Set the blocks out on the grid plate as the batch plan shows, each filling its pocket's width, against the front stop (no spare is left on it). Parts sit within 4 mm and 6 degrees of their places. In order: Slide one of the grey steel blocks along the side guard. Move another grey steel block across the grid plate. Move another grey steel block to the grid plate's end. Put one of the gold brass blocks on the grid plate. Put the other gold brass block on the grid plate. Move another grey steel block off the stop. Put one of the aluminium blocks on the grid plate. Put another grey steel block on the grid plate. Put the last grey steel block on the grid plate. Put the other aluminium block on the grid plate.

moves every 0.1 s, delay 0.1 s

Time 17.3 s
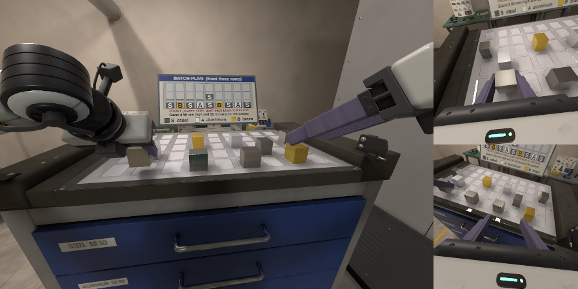C519 R546523316471557577594500535082e622534262 L450542341489560579599500514050e388525271 E502519

L467495498501501496500e473511473
L463497498501501495500
L470503498501500496500
L481510498501500498500
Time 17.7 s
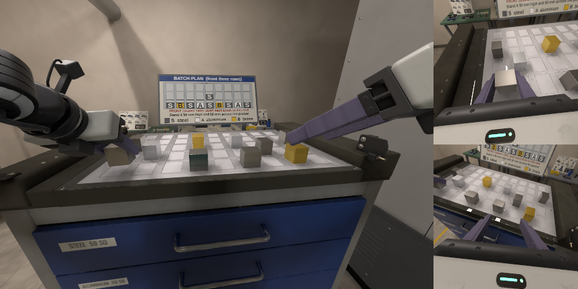C519 R546523316471557577594500535082e622534262 L435542341494560580599493513050e378530260 E502519

L491511499
L498509498
L500505498
L500502497
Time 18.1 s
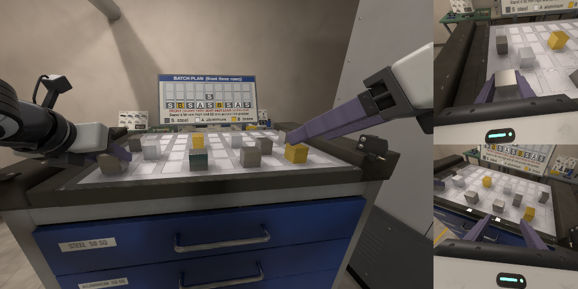C519 R546523316471557577594500535082e622534262 L432547340494560580599492513050e373535255 E502519

L498500495
L496498493500500501500
L497499493499500504500
L500500495499500506500
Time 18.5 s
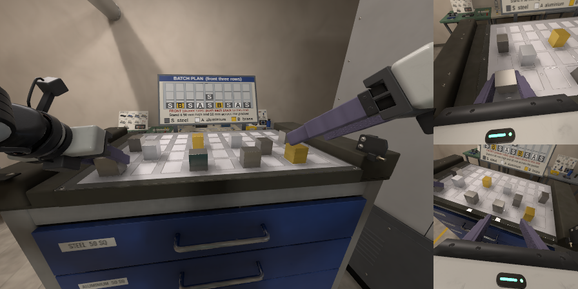C519 R546523316471557577594500535082e622534262 L431548339494560580599493513050e372536254 E502519

L501500497499500506500
L501500498
hold
L501499498
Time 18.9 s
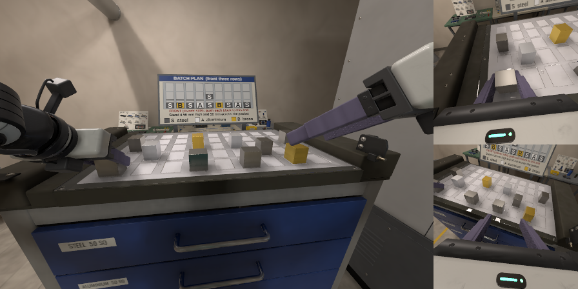C519 R546523316471557577594500535082e622534262 L431548338490560579599500513050e374534256 E502519

hold
hold
L501501499500500500518
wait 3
L500501499
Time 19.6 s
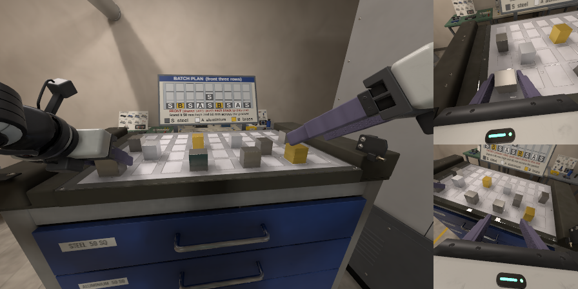C519 R546523316471557577594500535082e622534262 L431548338490560580599500513068e374535256 E502519

hold
L499499505
L498495515
L497492526500500500497
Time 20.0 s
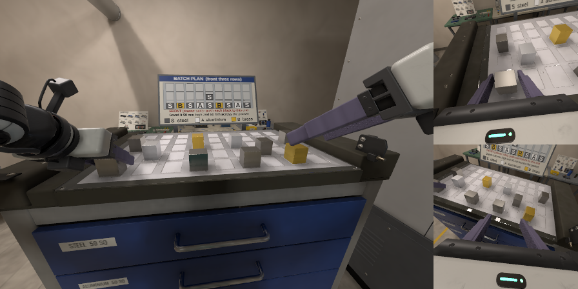C519 R546523316471557577594500535082e622534262 L431548340490560580599500513068e374535257 E502519

L496488535501500500500
L495486540502500501500e510493513
L495485541
L494484541502501500500
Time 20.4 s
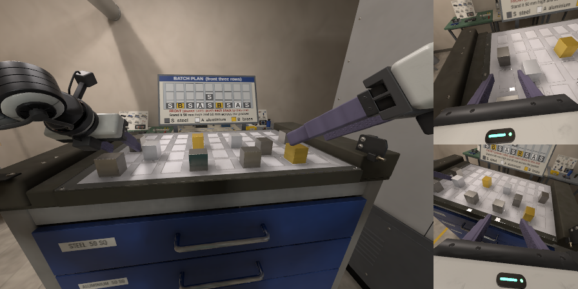C519 R546523316471557577594500535082e622534262 L429542355489559580599500513066e378532262 E502519

L494485541503501500496
L495487536503500500495
L497490527
L498493516
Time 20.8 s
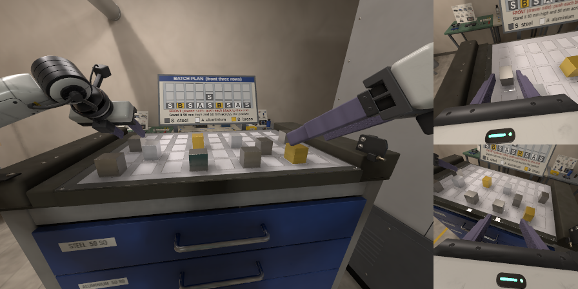C519 R546523316471557577594500535082e622534262 L427537372490558581599500512060e384530269 E502519

L499496507
hold
hold
hold
L500508505
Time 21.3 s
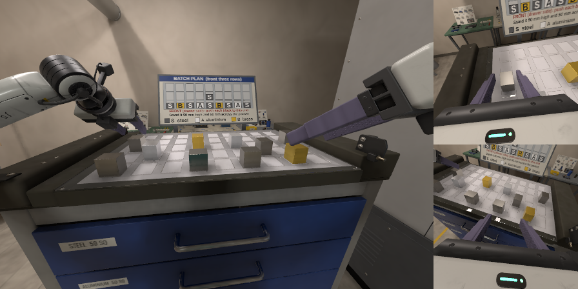C519 R546523316471557577594500535082e622534262 L426535375490557581599500512060e386530271 E502519

L499518510
L498524513
L498524514
L499519511
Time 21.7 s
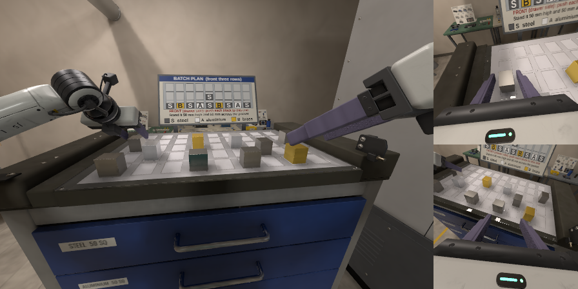C519 R546523316471557577594500535082e622534262 L426542379490557581599500512060e386533272 E502519

L500512507
L500505503
L500501501
L500500500
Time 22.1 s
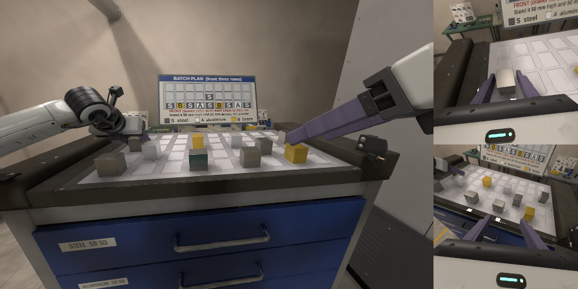C519 R546523316471557577594500535082e622534262 L426548382490557581599500512060e387535273 E502519

L500500500500500500460
L500500500500500500460
L500500500500500500460
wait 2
L500500500500500500460
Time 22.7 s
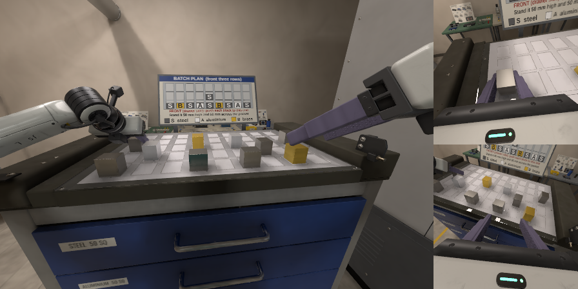C519 R546523316471557577594500535082e622534262 L426548382490557582599500512042e387535273 E502519

L500500500500500500490
L500500500500500500490
L500498500500500500490
L500494500
L500488500
L500480500e503488499
L501480498e503490500
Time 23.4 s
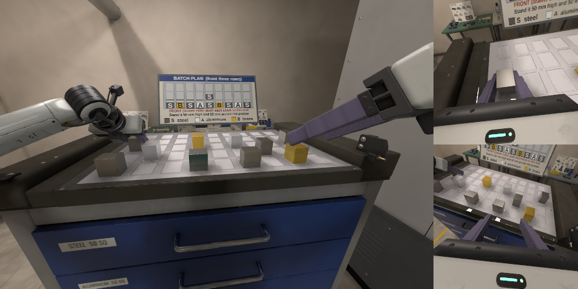C519 R546523316471557577594500535082e622534262 L426547382490558581599500513042e388534273 E502519

L501487497e501496500
Le500499500
hold
hold
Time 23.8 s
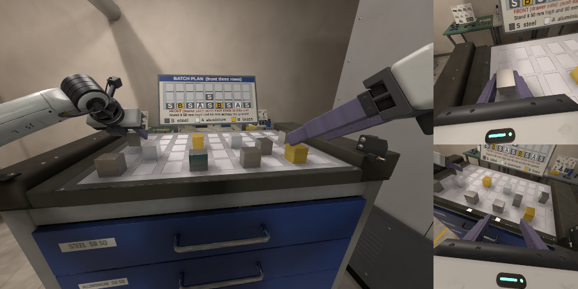C519 R546523316471557577594500535082e622534262 L426542382490557581599500512042e388532274 E502519

hold
hold
L501495498
hold
hold
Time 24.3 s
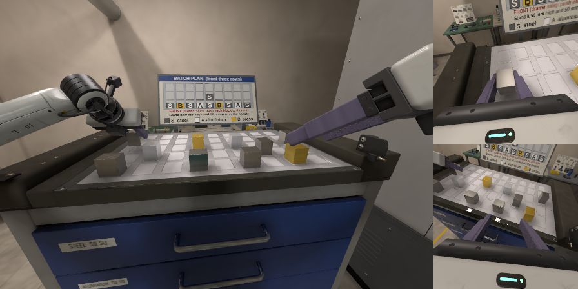C519 R546523316471557577594500535082e622534262 L426542382490557581599500512042e388532273 E502519

hold
L501485499
L504472498501501500500
L520470494501507500500
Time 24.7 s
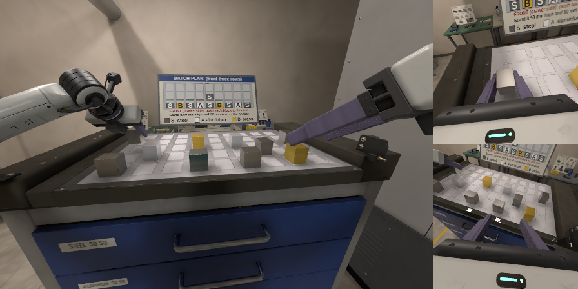C519 R546523316471557577594500535082e622534262 L426538382490557582599500512042e389531274 E502519

L537479490500513501500
L547488489500516501500
L550495489499517501500
L550498488499518501500
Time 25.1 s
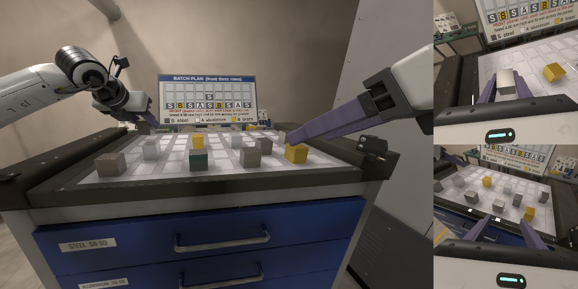C519 R546523316471557577594500535082e622534262 L442531378506558582600501492042e392528275 E502519

L550498487500518500500e507498505
L549498487500518500500e508498505
L549498487499518501500e511498507
L549498487499517501500
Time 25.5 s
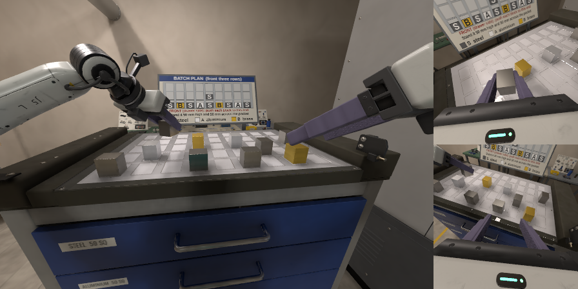C519 R546523316471557577594500535082e622534262 L462531374525558577595502468042e395527278 E502519

L549498487500517500500
L548498486500518500500
L547497486499518500500
L548498486499517501500
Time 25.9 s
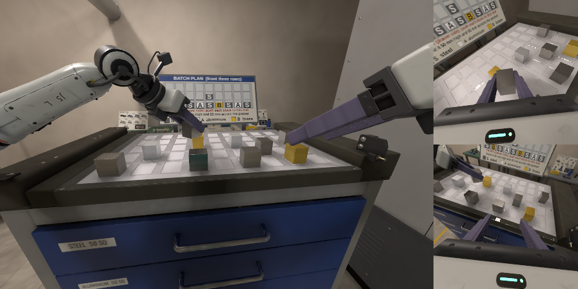C519 R546523316471557577594500535082e622534262 L484531369544560567583502444042e402527283 E502519

L548498486500517501500
L548498485500518500500
L547498485500518500500
L546498485500517500500
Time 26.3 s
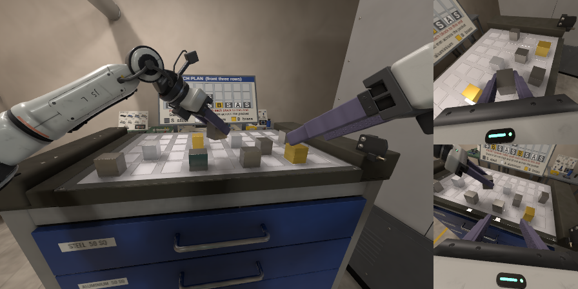C519 R546523316471557577594500535082e622534262 L508531362562561549562502421042e413528288 E502519

L546497485499517500500
L546498485499517501500
L547498485500517501500
L546498485500517500500
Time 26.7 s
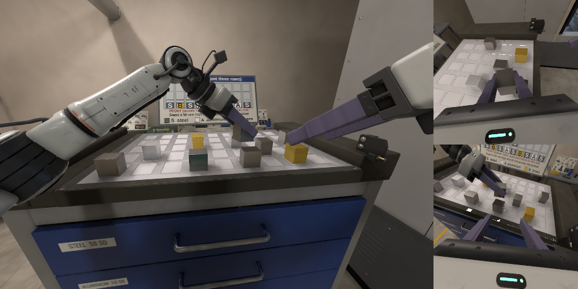C519 R546523316471557577594500535082e622534262 L529532356572563530538501408042e429528293 E502519

L543500486500517500500
L535511488500514500500
L526521491500509500500
L512527496500504500500
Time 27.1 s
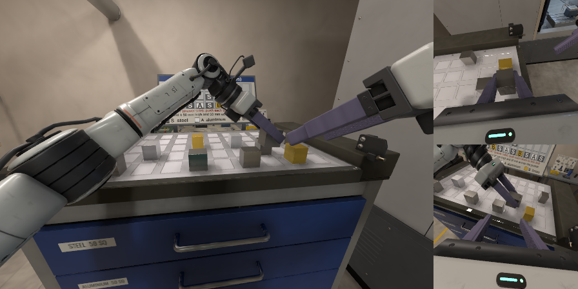C519 R546523316471557577594500535082e621534262 L546536350576563512515500401042e449527293 E502519

L502526499
L498519499
L498511498
L499505498
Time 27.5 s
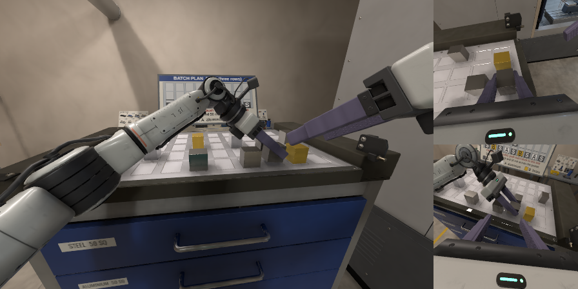C519 R546523316471557577594500535082e622534262 L549546350577563510513500401042e448534295 E502519

L500501498
L503499496
L505498495501501499500
L503499494501501496500
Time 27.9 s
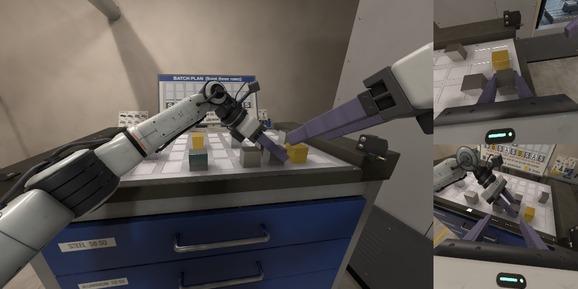C519 R546523316471557577594500535082e622534262 L549548349577563510514500401042e447536295 E502519

L501499495501500493500
L499499496500500494500
hold
hold
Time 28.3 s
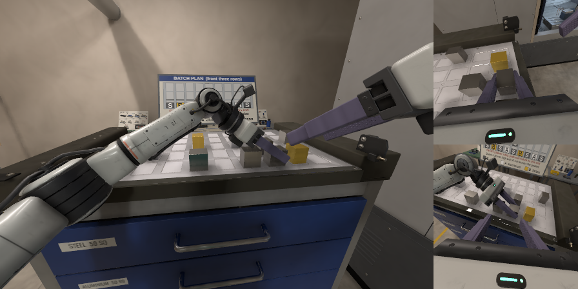C519 R546523316471557577594500535082e622534262 L550548348581557511513501401042e442540296 E502519

L500499498
hold
L500499498500500500500
hold
hold
L500501498500500500518
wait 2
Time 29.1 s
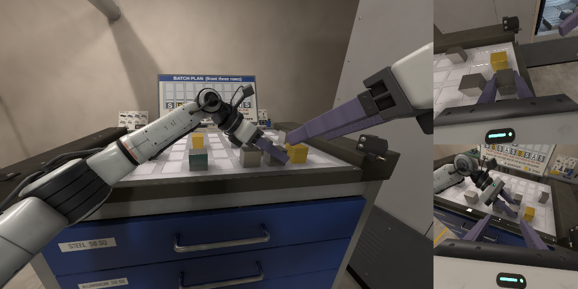C519 R546523316471557577594500535082e622534262 L549548348582557511513501401042e442540296 E502519

hold
hold
hold
L500500501
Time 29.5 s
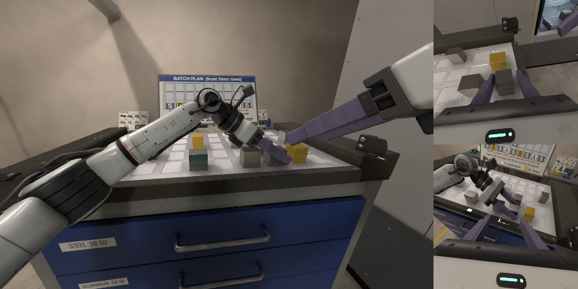C519 R546523316471557577594500535082e622534262 L550547347582557511513501401060e442540297 E502519

L500488500
L498474500
L490466505500497500500
R499501502500500500494 L480467511500493500500
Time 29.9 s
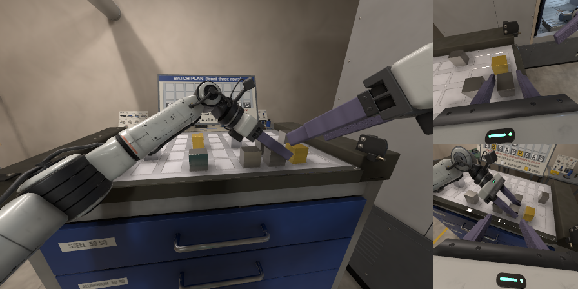C519 R546523316471557577594500535082e622534262 L549542348582557511513501401060e443537296 E502519

R492505511500502500500 L466479518499488500500
R484509521500505499487 L455491524500485500500
R476514531499508499500 L450497527500484500500
R472516537499509500492 L450498526500484500500
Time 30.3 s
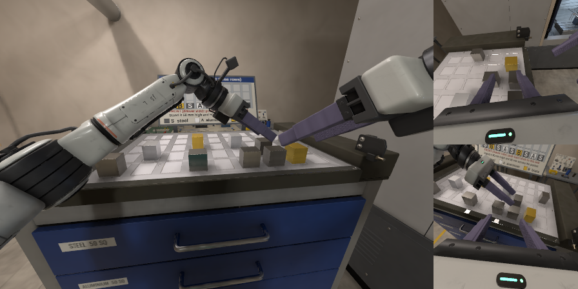C519 R542525321474558578595500532069e618534266 L535532355579557524529500404060e434532295 E502519

R472517539500510500500 L451498525500484500500
R473517538500509500497 L451498525500484501500
R477514532500507500500 L451498525500484501500
R483510523501506500500 L453498524500484500500
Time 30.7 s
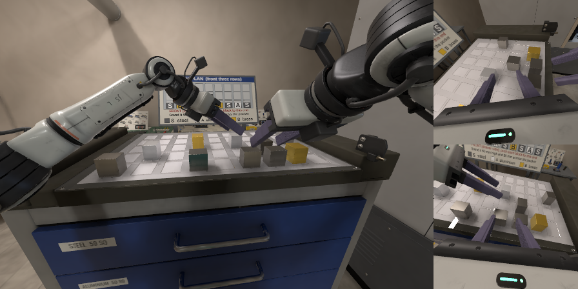C519 R530533337486559579598500518058e604532278 L513531366570557543552500415060e420531292 E502519

R491505512 L461498519500487500500
L472498513500490500500
L485499507
hold
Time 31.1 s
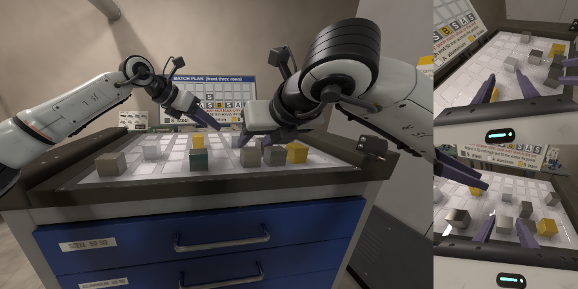C519 R525536344490559580599499513058e598532282 L496530375560557556568500427060e412531289 E502519

hold
hold
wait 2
L500501501
L500501502
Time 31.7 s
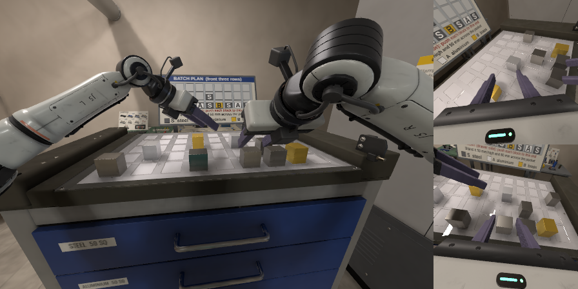C519 R525536343490558581599500513058e598532282 L495530375560557557569500427060e412531289 E502519

L500501501
hold
hold
R499508505500501500500 L500500500
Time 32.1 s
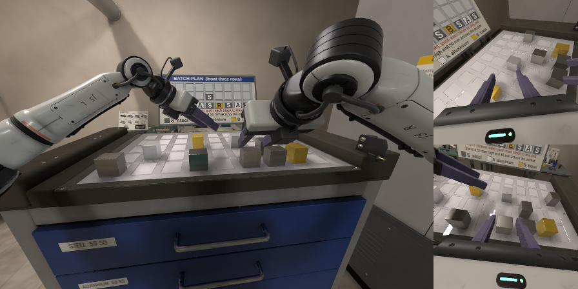C519 R525536343490558581599500513058e598532282 L495531376560557557569500427060e412531289 E502519

R498517511
R498523514
R499524514
R499519511
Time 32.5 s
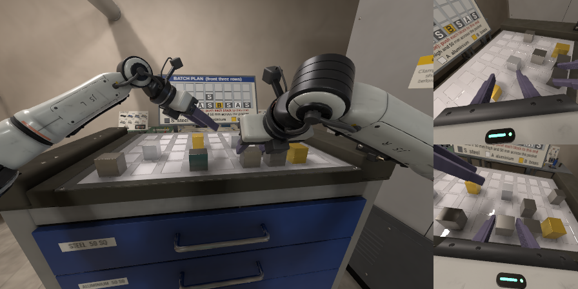C519 R525543348491559581599500512058e598535283 L495531376560557557569500427060e412531289 E502519

R499513507
R499506503
R500501501
hold
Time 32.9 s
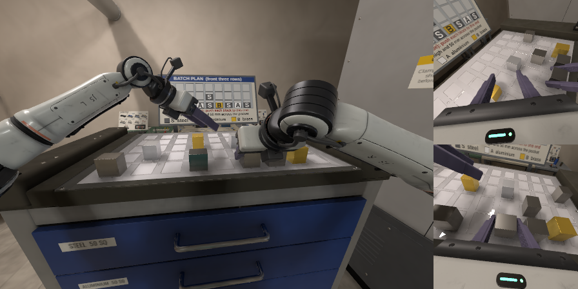C519 R524548351491558581599500512058e598539284 L495531376560557557569500427060e412531289 E502519

R500500500499500500460
R500500500499500500460
R500500500500500500460
hold
R500500500500501500490
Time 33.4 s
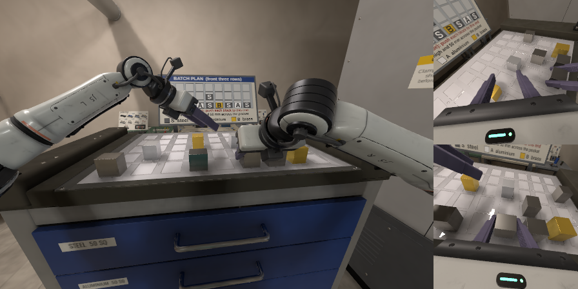C519 R524548351490559580599500512050e598539284 L495531376560557557569500427060e412531289 E502519

R500500500500501500490
R500498500500500500490
R500494500
R500488500
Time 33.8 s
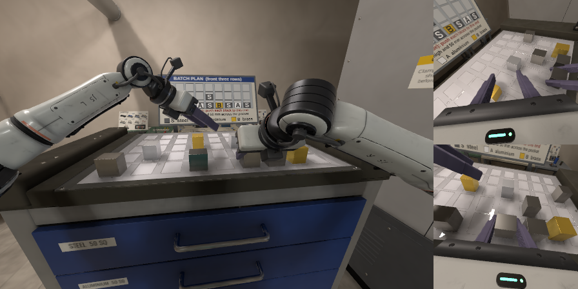C519 R524548351491559580599500511050e598539284 L495531376560557557569500427060e412531289 E502519

R500481500
R500482499
R500487498
hold
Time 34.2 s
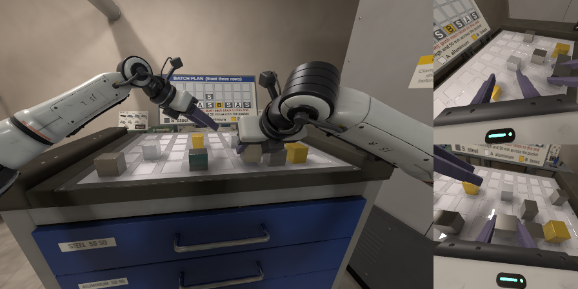C519 R524543351491559580599500512050e597536284 L495531376560557557569500427060e412531289 E502519

hold
hold
hold
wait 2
R500486499
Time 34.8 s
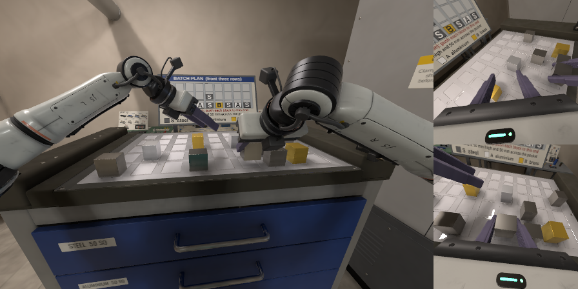C519 R524542351491559580599500512050e597536284 L495531376560557557569500427060e412531289 E502519

R503474499
R517472501501500501500
R533478504501500502500
R544487506
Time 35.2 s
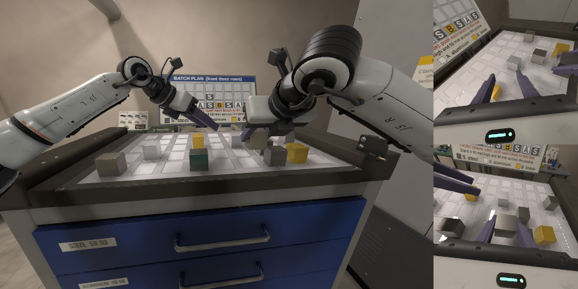C519 R527534351490559580599500512050e598532283 L495531376560557557569500427060e412531289 E502519

R547494506500500502500
R546497507500500502500
R546498506500500502500
R547498506e526509478
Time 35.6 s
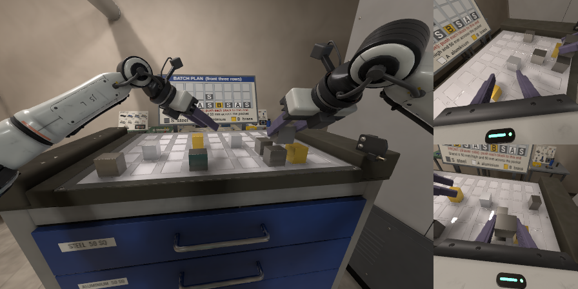C519 R550531355488559580599504512050e610536275 L495531376560557557569500427060e412531289 E502519

R547498506500500501500e523507478
R545500506500500502500e520508479
R542503506
R534511504500500501500
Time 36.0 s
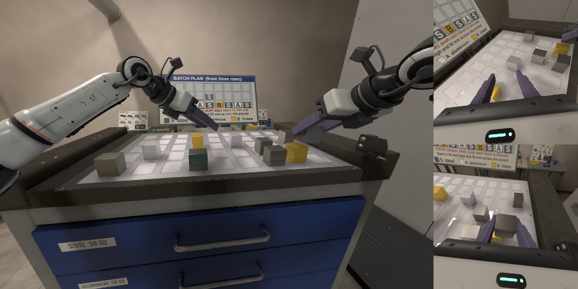C519 R568532358486559580599506513050e620540265 L495531376560557557569500427060e412531289 E502519

R524520502500500501500
R511525500
R503524499
R499518498
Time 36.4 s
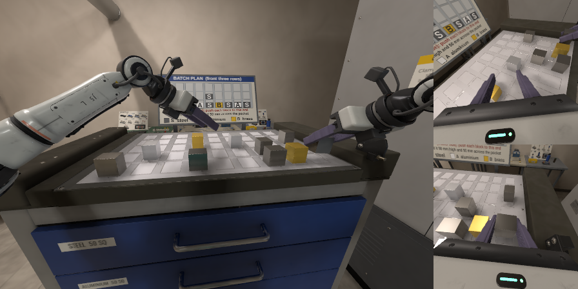C519 R579540360485559580599508513050e626546258 L495531376560557557569500427060e412531289 E502519

R499511498
R500505498
R501501497
R503498495
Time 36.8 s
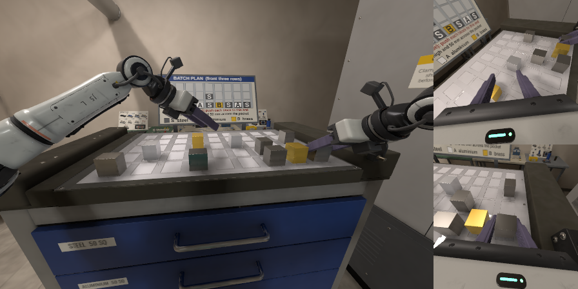C519 R579547359485559580599508513050e628549256 L495531376560557557569500427060e412531289 E502519

R505498494501500499500
R504499494501500496500
R501500495501500494500
R500501497500500495500
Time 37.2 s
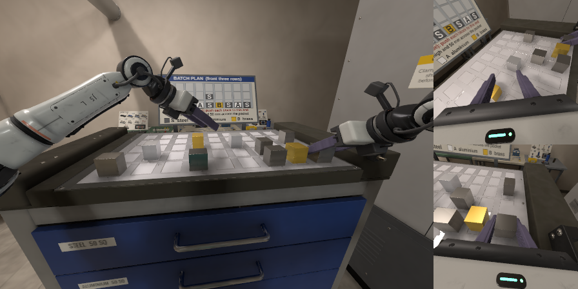C519 R581547358487558580599504513050e629549254 L495531376560557557569500427060e412531289 E502519

R499500498
R499500498499500499500
hold
R499500498500500500500
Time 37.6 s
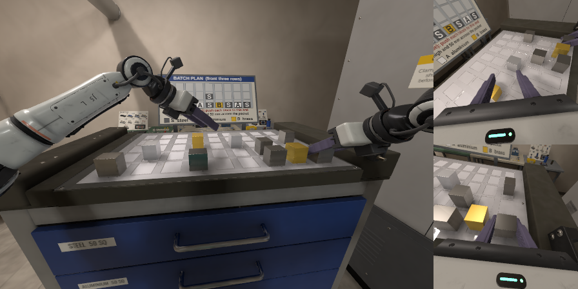C519 R580548358490559580599500513050e628548255 L495531376560557557569500427060e412531289 E502519

hold
R499501498500500500511
hold
hold
hold
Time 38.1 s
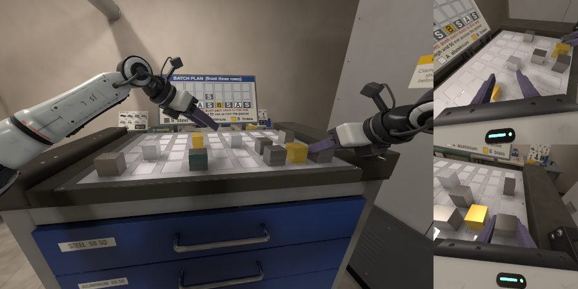C519 R580548358490558581599500513050e628549255 L495531376560557557569500427060e412531289 E502519

hold
R500502500499500500500
R500500500
R500488500
